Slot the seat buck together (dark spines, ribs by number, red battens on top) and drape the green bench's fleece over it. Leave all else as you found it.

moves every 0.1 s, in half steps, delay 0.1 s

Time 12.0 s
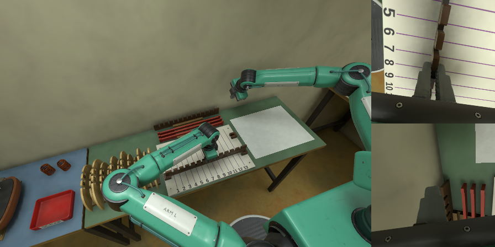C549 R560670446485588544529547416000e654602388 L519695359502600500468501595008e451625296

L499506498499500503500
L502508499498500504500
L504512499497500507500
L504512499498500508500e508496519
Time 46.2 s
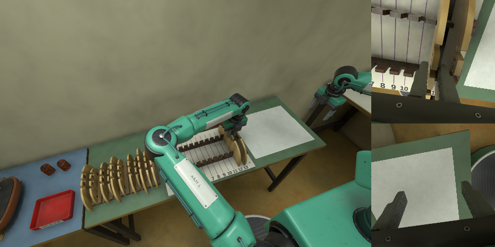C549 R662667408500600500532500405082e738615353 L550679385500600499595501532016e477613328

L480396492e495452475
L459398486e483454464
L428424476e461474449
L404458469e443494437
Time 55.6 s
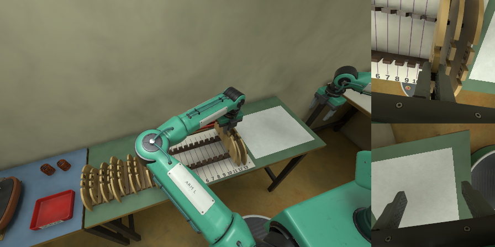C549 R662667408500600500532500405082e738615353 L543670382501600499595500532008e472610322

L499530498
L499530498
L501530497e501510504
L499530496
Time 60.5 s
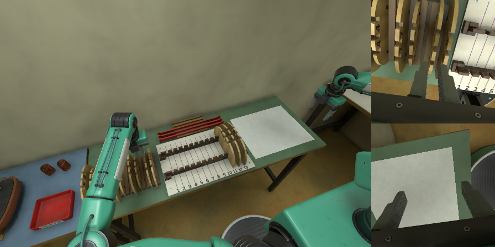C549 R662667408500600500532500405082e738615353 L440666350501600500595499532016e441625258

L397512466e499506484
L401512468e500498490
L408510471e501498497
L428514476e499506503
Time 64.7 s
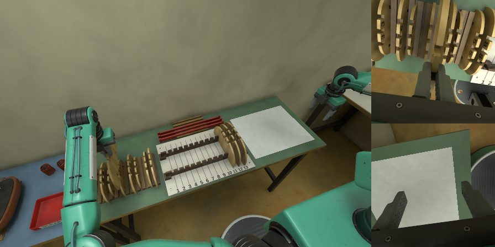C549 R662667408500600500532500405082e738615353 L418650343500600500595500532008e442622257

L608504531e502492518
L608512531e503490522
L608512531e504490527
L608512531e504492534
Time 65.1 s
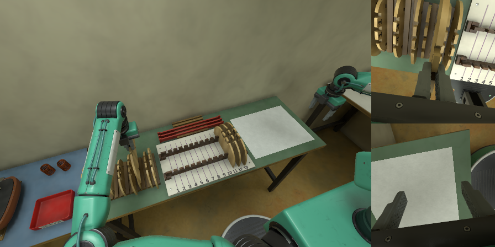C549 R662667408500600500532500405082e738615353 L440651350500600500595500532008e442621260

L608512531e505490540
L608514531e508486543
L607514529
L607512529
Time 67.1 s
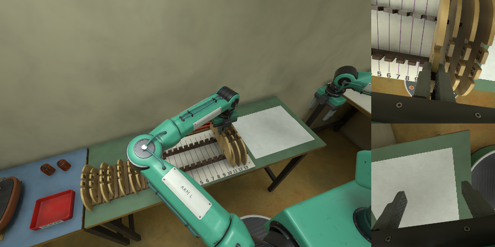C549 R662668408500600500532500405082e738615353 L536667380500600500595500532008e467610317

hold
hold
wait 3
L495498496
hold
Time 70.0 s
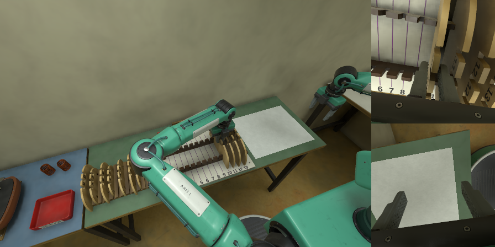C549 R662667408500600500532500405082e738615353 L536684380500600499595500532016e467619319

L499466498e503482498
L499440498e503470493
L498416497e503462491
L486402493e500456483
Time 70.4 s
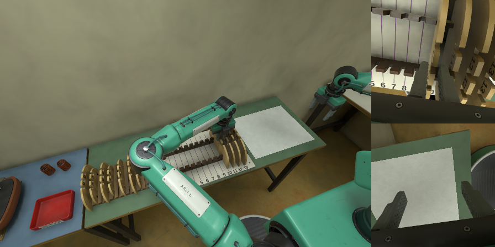C549 R662668408500600500532500405082e738616353 L536677380500600499595500532016e467615318

L468400488
L440418480
L416444472
L400474466
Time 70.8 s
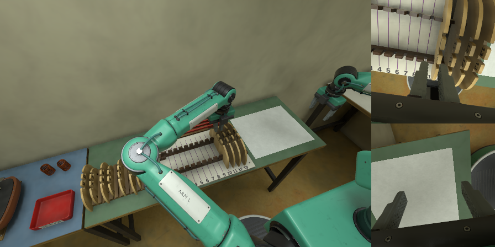C549 R663668408500600500532500405082e738615353 L529658378500600499595500532016e464607312

L394496465e451514427
L392510465
L392510465
L394512465
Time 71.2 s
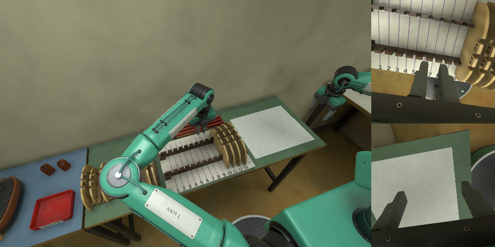C549 R662667408500600500532500405082e738615353 L508656371500600499595500532016e454610296

L393512466e467524430
L394512465e472520430
L393510466
L393510466
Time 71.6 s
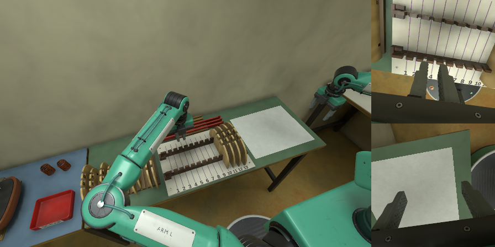C549 R662667408500600500532500405082e738615353 L486659364500600499595500532016e447615281

L394512465
L394512465
L394512465e490518449
L394512465501500502500e492516452
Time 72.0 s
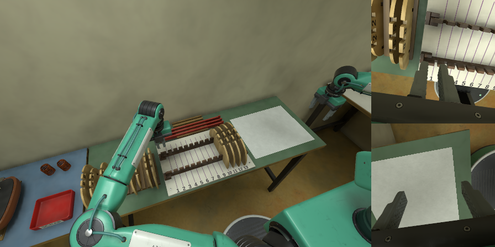C549 R662667408500600500532500405082e738615353 L467661358501600499595500532016e443621268

L394510465e494514456
L394512465e495516465
L394510468e497514471
L395512467500500500500e498508479
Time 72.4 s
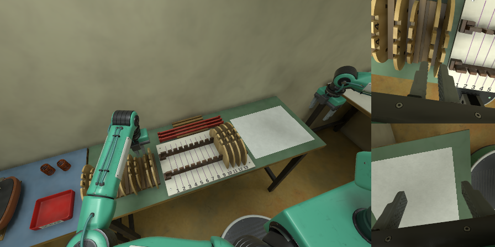C549 R662667408500600500532500405082e738615353 L442664350500600500595500532016e441625259

L395510467
L394510465
L394510465
L395512467
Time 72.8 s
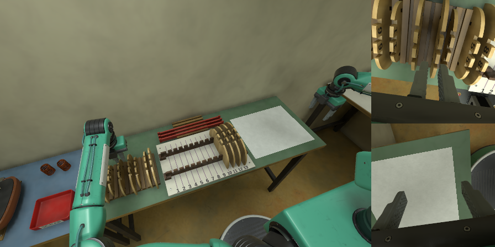C549 R662667408500600500532500405082e738615353 L419667343501600499595499532016e441627254

L395512467501500502500
L395512467e499496520
L395510467e500492529
L402508470
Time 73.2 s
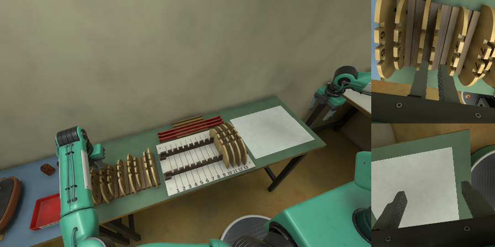C549 R662667408500600500532500405082e738615353 L397670336501600500595499532016e441628255

L412510473
L430514479
L452518487
L476522492
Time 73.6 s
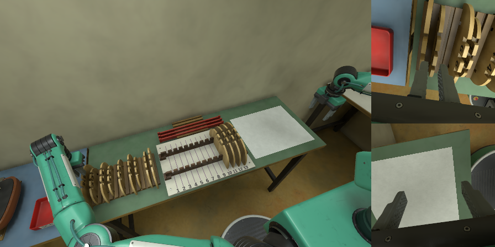C549 R662667408500600500532500405082e738615353 L379673330501600500595499532016e441627262

L492522498
L500514500
L502504499
hold
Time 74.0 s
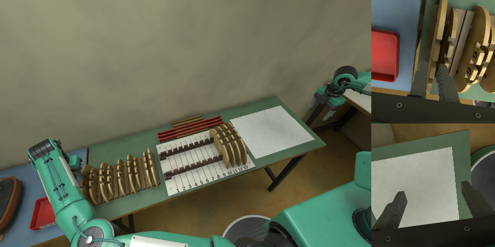C549 R662667408500600500532500405082e738615353 L375677329501600500595499532016e441629265

hold
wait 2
L506496498
L507496500
hold
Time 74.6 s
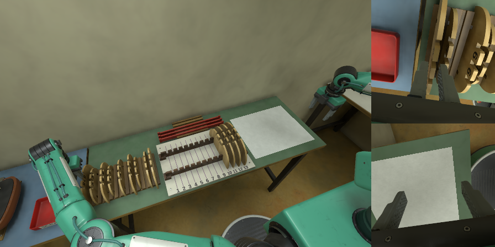C549 R662667408500600500532500405082e738615353 L375677329500600500595500532016e441629264

hold
hold
L502508496
L504520495
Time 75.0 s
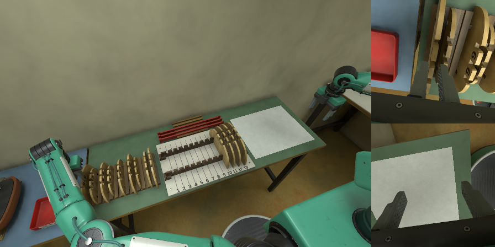C549 R662667408500600500532500405082e738615353 L376677329500600500595500532016e441629264

L502530496
L501534497
L502532499
L503526498
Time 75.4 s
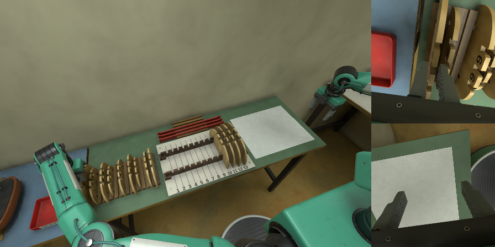C549 R662667408500600500532500405082e738615353 L376683329500600500595500532016e441631263

L503512498
hold
hold
L502498499501500502491
hold
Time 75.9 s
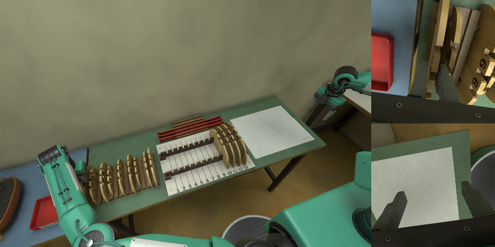C549 R662667408500600500532500405082e738615353 L376687329500600500595500532016e441632263

hold
hold
L502490499
L502476499500500500497e501488509
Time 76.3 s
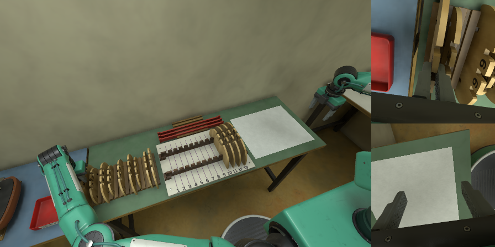C549 R662667408500600500532500405082e738615353 L376687329500600500595500532008e441632262

L502450499500500500505e502480511
L503422498e502474513
L504402499e506466515
L507390500
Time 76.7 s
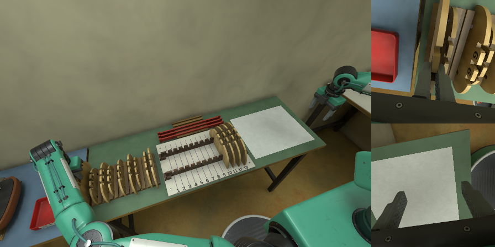C549 R662667408500600500532500405082e738615353 L376678329500600500595500532008e441629263

L518390502
L537396509
L563418518
L587446525
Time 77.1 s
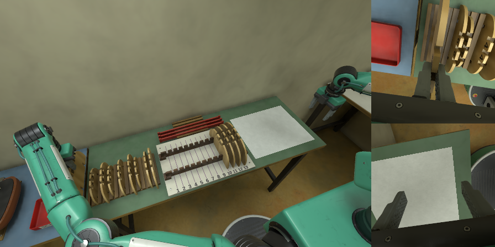C549 R662667408500600500532500405082e738615353 L381654331500600500595500532008e442622264

L603476527e498500468
L608496528e496504473
L611508531e498506479
L611512531e498510489
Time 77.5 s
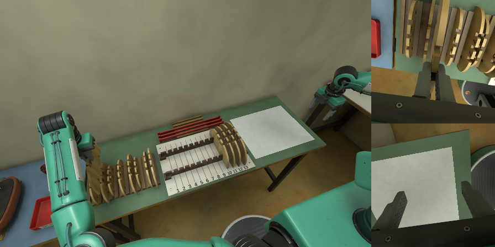C549 R662667408500600500532500405082e738615353 L401650337499600500595501532008e442621258

L612512533e499504498
L611512531e501500504
L611512531
L610512530
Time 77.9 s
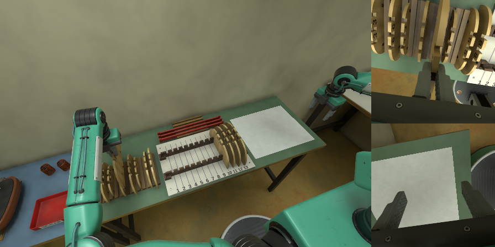C549 R662667408500600500532500405082e738615353 L423653344499600500595501532008e442622256

L609512532
L609512532
L611512531e504488534
L610512530e505486540
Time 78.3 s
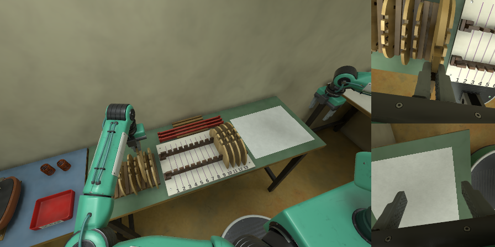C549 R662667408500600500532500405082e738616353 L445655351499600500595501532008e442622260

L611510531e508482548
L609510532
L609510532
L608510531
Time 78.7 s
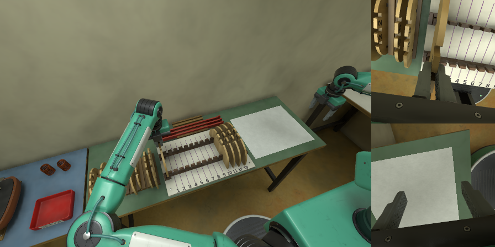C549 R662667408500600500532500405082e738615353 L465657357499600500595500532008e443619268

L607512529499500498500e518484565
L607510529e523478569
L608510531e527478571
L608510531
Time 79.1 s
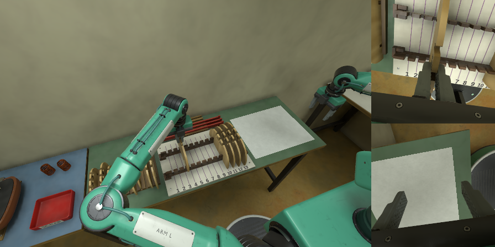C549 R662667408500600500532500405082e738615353 L487660364500600499595500532008e447615282

L608510531
L605508530
L602510530e542488576
L597508529e547484572
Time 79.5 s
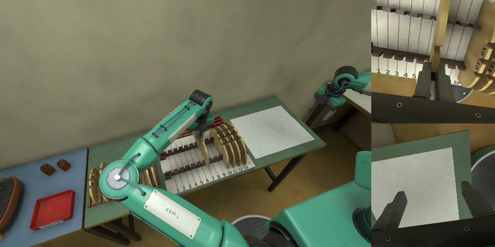C549 R662667408500600500532500405082e738615353 L512663372500600499595501532008e454612298

L582510522
L561514514
L534520508
L514526503
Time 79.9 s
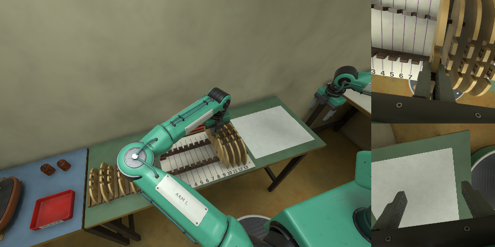C549 R663668408500600500532500405082e738615353 L528666377500600499595501532008e462610310

L503522498
L501510497
hold
hold
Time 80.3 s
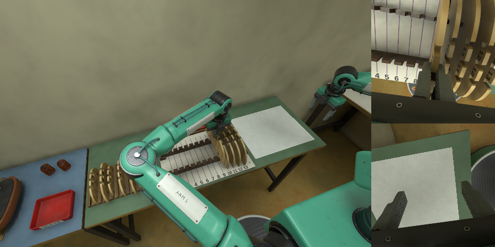C549 R662667408500600500532500405082e738615353 L529670377500600500595500532008e463612312

hold
hold
hold
L495500496
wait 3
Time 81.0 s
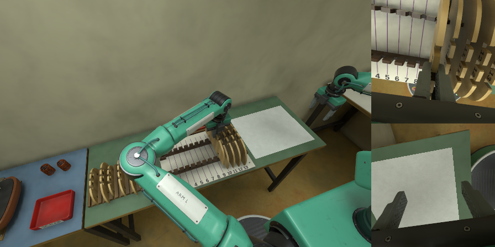C549 R662667408500600500532500405082e738616353 L529670377500600500595500532008e463612312

L497506499
L498518501
L497526499
L499528498
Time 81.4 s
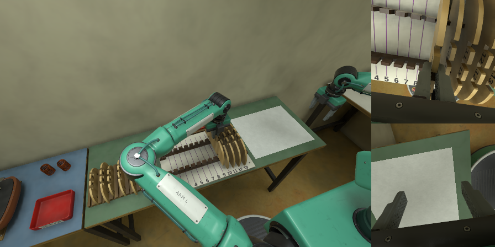C549 R662667408500600500532500405082e738616353 L529673378500600499595500532008e463613312

L499528498
L501530497e501508504
L501530497
L498528497
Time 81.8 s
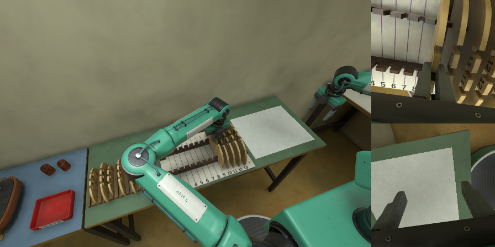C549 R662667408500600500532500405082e738615353 L529678378500600499595500532008e462616313

L498526497
L498522497
L501512497
hold
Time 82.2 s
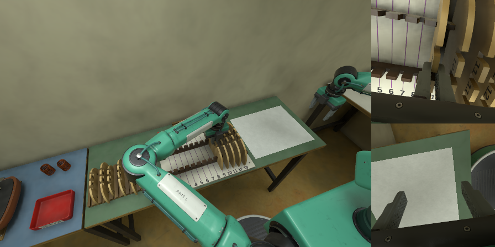C549 R662667408500600500532500405082e738615353 L528684378500600499595500532008e462618314

hold
hold
L499500498499500498510
L499500498499500498508
hold
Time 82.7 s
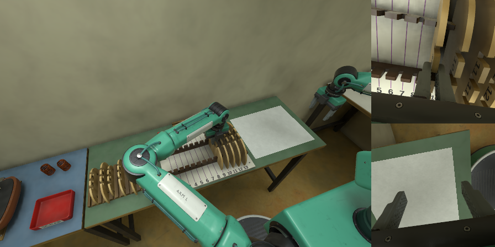C549 R662667408500600500532500405082e738615353 L529685378500600499595500532016e462619314

hold
L498490497
L499478498
L499456498
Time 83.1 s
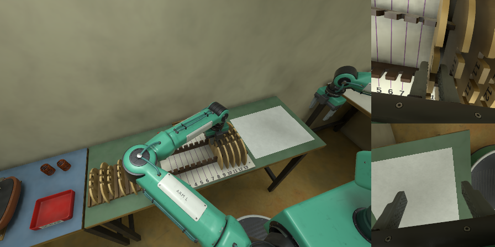C549 R662667408500600500532500405082e738615353 L529684378500600499595500532016e462619314

L501430497
L492410496e505458489
L480400492
L457410486
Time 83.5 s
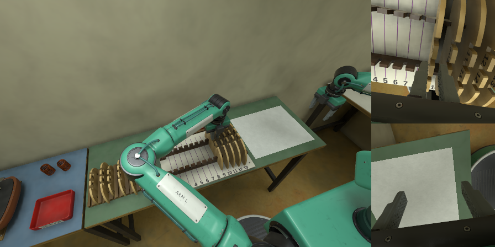C549 R662667408500600500532500405082e738615353 L528672378500600499595500532016e462613312

L428436476
L406468472
L398498468e456516431
L398516468e460522433
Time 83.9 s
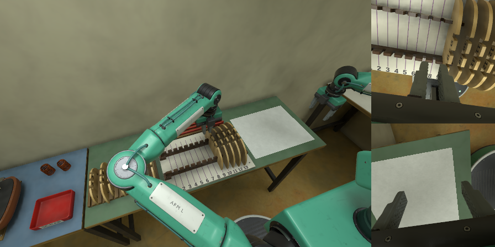C549 R662667408500600500532500405082e738615353 L515658374501600499595500532016e457610302

L397522469501500502500e462524429
L398524468
L398524468
L398526468
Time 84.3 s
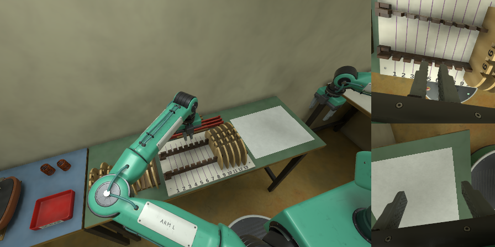C549 R662667408500600500532500405082e738616353 L494662367501600500595500532016e449615286

L397526469
L397524469e482522442
L398524470e487518449
L403522471e489518452
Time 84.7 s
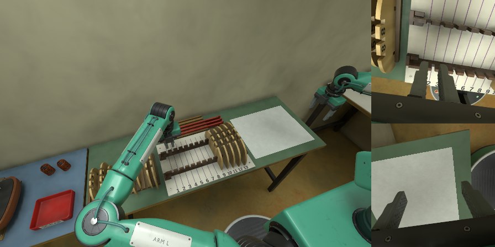C549 R662667408500600500532500405082e738615353 L473668361501600499595500532016e444621273

L408522471e492518460
L425520476500500500500
L446522481
L468526488
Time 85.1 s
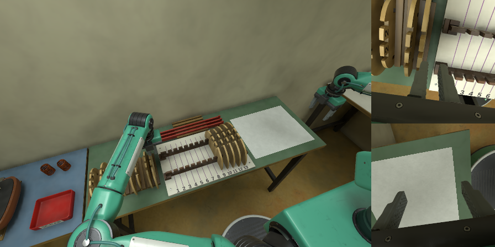C549 R662667408500600500532500405082e738615353 L454673355501600499595499532016e442625263

L487528495
L497522499
hold
hold
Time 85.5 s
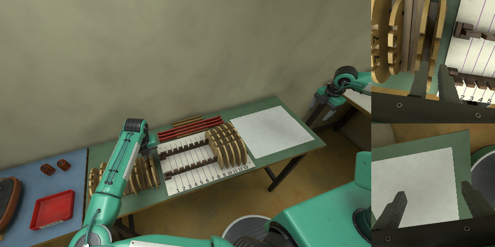C549 R662667408500600500532500405082e738615353 L449678354501600499595499532016e441627262

hold
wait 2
L503498498
hold
hold
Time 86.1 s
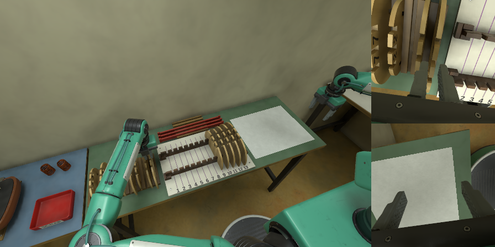C549 R662667408500600500532500405082e738615353 L449678354501600499595500532016e441627262

L502498499
hold
L502500499
L501510497
L501520497
L499530498
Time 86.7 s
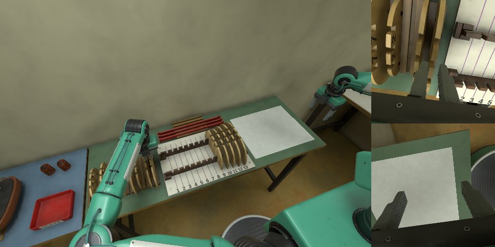C549 R662667408500600500532500405082e738615353 L450680354501600499595500532016e441627262

L500534500
L501532497
L501524497
L501512497
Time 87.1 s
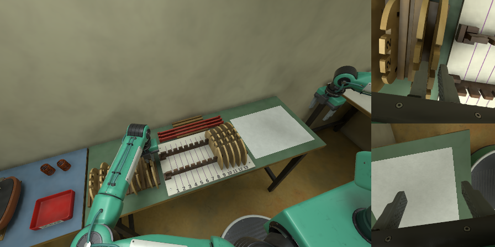C549 R662667408500600500532500405082e738615353 L450687354501600499595500532016e441629262

hold
hold
L502498499501500502491
hold
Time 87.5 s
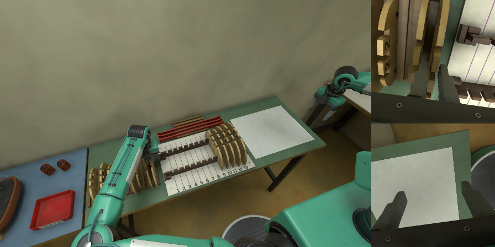C549 R662667408500600500532500405082e738615353 L450688354501600499595500532014e441630262

hold
hold
L501496497500500500497
L501484497500500500505
L502468499
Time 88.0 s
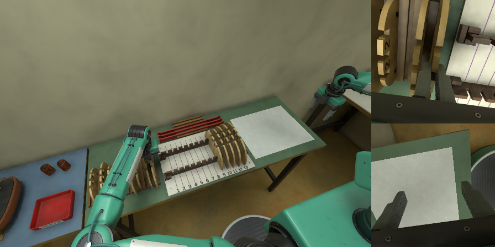C549 R662667408500600500532500405082e738615353 L450688354500600499595500532008e441630262

L502442499e503478508
L504418499
L518404502
L537404509
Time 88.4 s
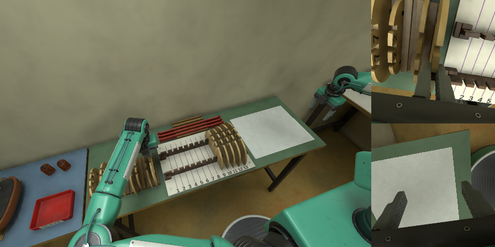C549 R662667408500600500532500405082e738615353 L450675354500600500595500532008e441626262

L564424517
L586448524e511470548
L600476526e512472550
L604494529e514478556
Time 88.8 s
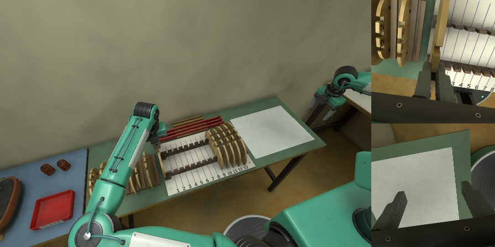C549 R662667408500600500532500405082e738615353 L464661358500600499595500532008e443621268

L606506527e516482559
L606508527
L606508527
L606508527
